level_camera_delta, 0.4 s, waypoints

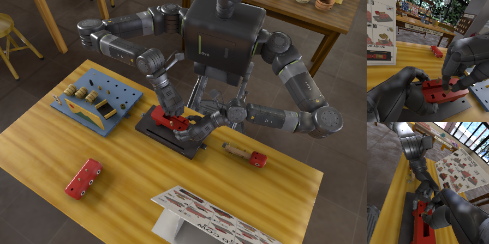R -14 781 563, 8 99 9, 56 3 -83, 0, tips 15 37 124, 16 56 125, 6 45 63, -10 43 56, -22 42 50. L 4 833 529, -64 61 46, 53 -8 84, 55, tips 15 -8 124, 23 -78 125, 6 -78 125, -10 -40 61, -21 -40 55. Base. Camera 900, 1 83 55, 100 -1 0

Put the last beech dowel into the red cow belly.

R500508500499499500500t502513496i503488495m500499500r500499500l501498502 L499500500499499499486t501479498i499512498m500510497r500500497l500499497 B500501500
